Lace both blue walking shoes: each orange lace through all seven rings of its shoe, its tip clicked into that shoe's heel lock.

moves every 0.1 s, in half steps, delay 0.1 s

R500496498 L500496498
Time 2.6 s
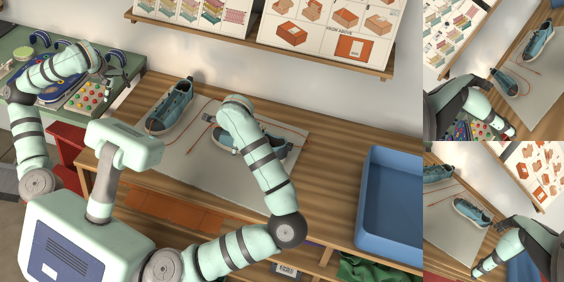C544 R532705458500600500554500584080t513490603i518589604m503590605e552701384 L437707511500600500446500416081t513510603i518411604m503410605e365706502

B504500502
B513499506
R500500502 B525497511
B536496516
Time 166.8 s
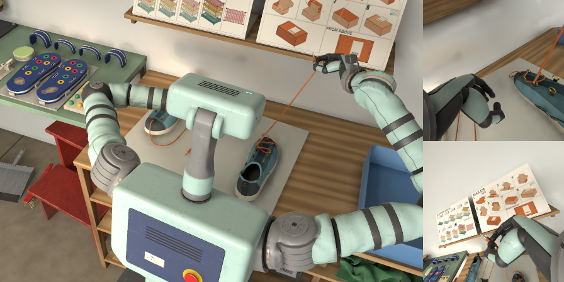C544 R574652479418529549551502586000t515531590i516545592m506538553e627675380 L524747514534593485460500408005t515474591i515448591m506464562e425700496

R539538465498504498500 L500496498
R550552456493504497500
R555560451489502496500
R554566449485502495500
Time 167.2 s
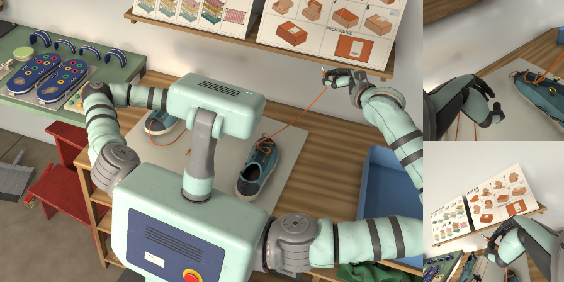C544 R582660473419531551554502584000t515531590i516545592m506538553e628676366 L524746514534593485460500408005t515474591i515448591m506464562e425700496

R551570452479500490500
R544574457476498485500
R535572465475496479500
R524572472474492475500
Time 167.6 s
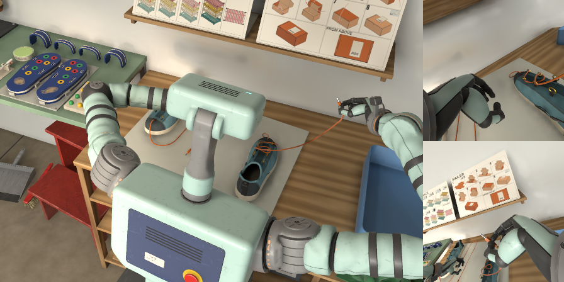C544 R594677462422543546555511583000t515531590i516545592m506538553e623674351 L524746514534593485460500408005t515474591i515448591m506464562e425700496

R514576478474490475500t502515491i504484488m500500499
R505580487476490475500
R499586494478488474500
R492592500483488477500
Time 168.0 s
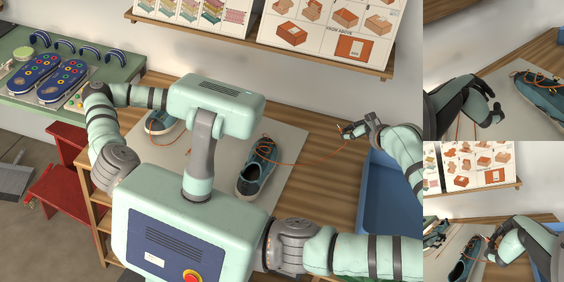C544 R598695457429564531552517584000t515531590i516545592m506538553e623674350 L524747514534593485460500408005t515474591i515448591m506464562e425700496

R486596509488488482500
R480594521491488488500e522534550
R473590533492488492500
R467584544492490494500 L500498498
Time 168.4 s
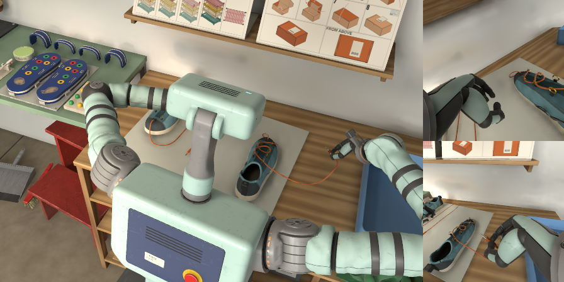C544 R596717459436575517546519587000t515531591i516545592m506538552e627680358 L524746514534593485460500408005t515474591i515448591m506464562e425700496

R460580552488490494500 L515500493501500504500
R457576555482488494500 L531504485500500510500
R455572557477488491500 L543508480501500514500
R456572559477488489500 L550510478501500514500
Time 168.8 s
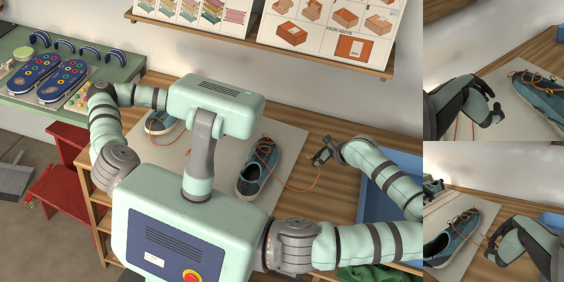C544 R588736470439579503539527588000t515531591i516545592m506538552e631693378 L528747513531594485460498408005t515474591i515448591m506464562e430701498

R452566558480488492500 L552510476500498516500
R449558557481488496500 L552508476500498516500
R454548551484490502500 L554508474502500516500
R461536544489492505500 L554508474502500516500
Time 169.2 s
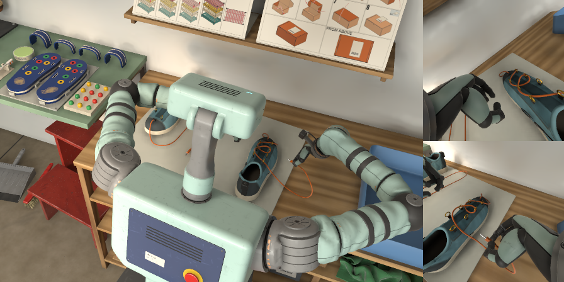C544 R578752483443581483531540586000t515531591i516545592m506538552e626702401 L539751508519597485461493408005t515474591i515448591m506464562e447701500

R469524534493494504500 L552508476502500516500
R475516526497498503500 L546508477501500514500
R480512519499498504500 L535506482500500510500
R481508517499498504500 L522502489501500506500
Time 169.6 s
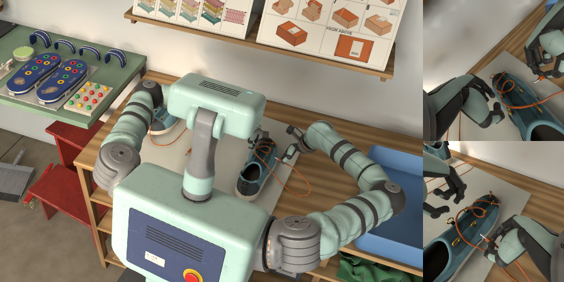C544 R571759491442577475526547584000t515531591i516545592m506538552e620708413 L550753503507599486462489408005t515474591i515448591m506464562e464700499

R478504513 L509500494500500502500
R480500511500500500500 L502498498
R487498505 L498496498500500500500
L498496498
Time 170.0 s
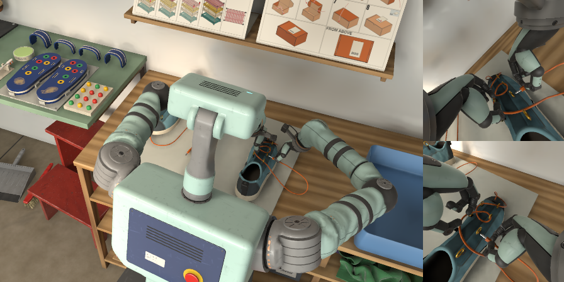C544 R567761494440576473524548584000t515531591i516545592m506538552e617710417 L553754502504599486463488408005t515474591i515448591m506464562e469700498

hold
hold
hold
hold
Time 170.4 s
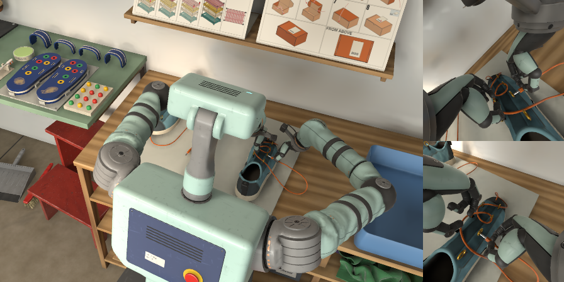C544 R567761495440576474524548584000t515531591i516545592m506538552e617710418 L553754502504599486463488408005t515474591i515448591m506464562e469700498

hold
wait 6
R498496502500496500500 L502498498
R497494505500492500500 L505498497
R491494506 L507498496
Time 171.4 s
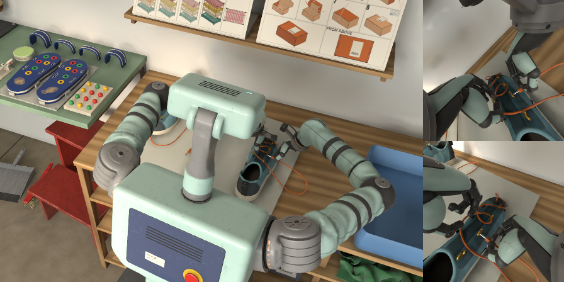C544 R567761495441576472522548585000t515531591i516545592m506538552e616710418 L554754502504599486463488408005t515474591i515448591m506464562e469700498

R487494505498498502500 L507498496
R488494503 L505500497
R490494502 L503500497
L502498498
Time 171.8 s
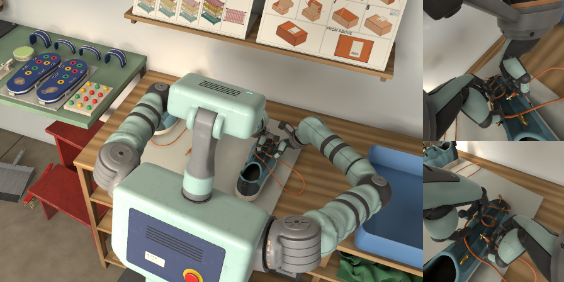C544 R565760496440575471520549585000t515531591i516545592m506538552e615710420 L556755501504599486463488408005t515474591i515448591m506464562e471700497

hold
R498496498 L500496498
L500496498500498500500
hold
hold
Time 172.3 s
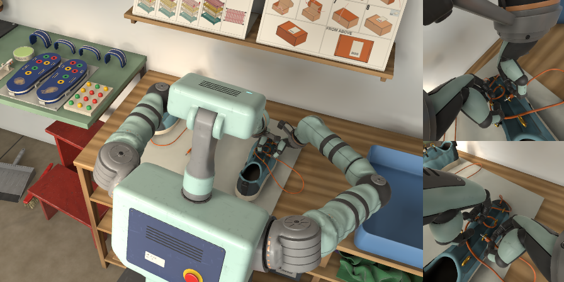C544 R564760497440575471520549585000t515531591i516545592m506538552e614710421 L556755501504599486463488408005t515474591i515448591m506464562e472700497

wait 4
R498494498498500498500 L499502496
R497494497497500497500 L501506494
R494494499 L505508493
R492494502 L504510491
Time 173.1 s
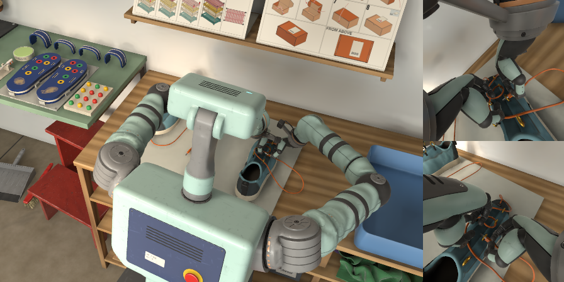C544 R564760497441575470521550584000t515531591i516545592m506538552e614709421 L556756501504599486463488408005t515474591i515448591m506464562e472701497

R492494502498498500500 L503508493
R492496500 L501504496
R494496499
hold
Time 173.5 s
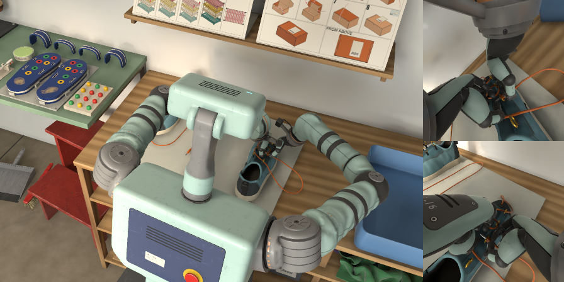C544 R563759497442575468520551584000t515531591i516545592m506538552e613709422 L558758500504599486463488408005t515474591i515448591m506464562e473702497

R498496498
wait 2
Lt500498500i500502500
Lt499495500i500505501
hold
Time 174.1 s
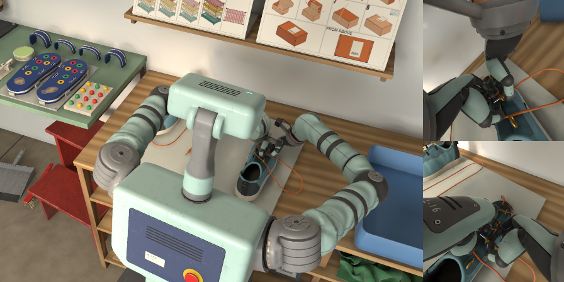C544 R562759497442575468520551584000t515531591i516545592m506538552e613709423 L558758500504599486463488408004t515473591i515449591m506464562e473702497

Lt500496500i501505500
Lt501497500i501506499
Li501505499
Lt500497500
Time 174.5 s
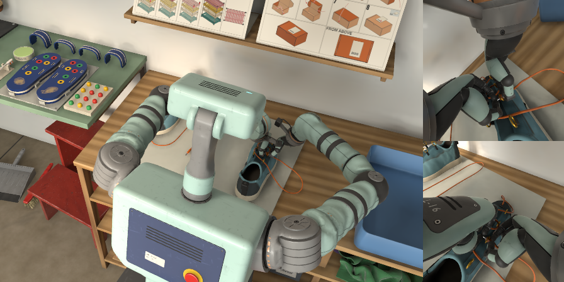C544 R562759497442575468520551584000t515531591i516545592m506538552e613709423 L558758500504599486463488408000t515468591i516455592m506464562e473702497

Lt500500499i500501499
Lt500498498i500503498m500500499
Lt501496497i501505497m500500498
Lt500495497i501506497m500500497
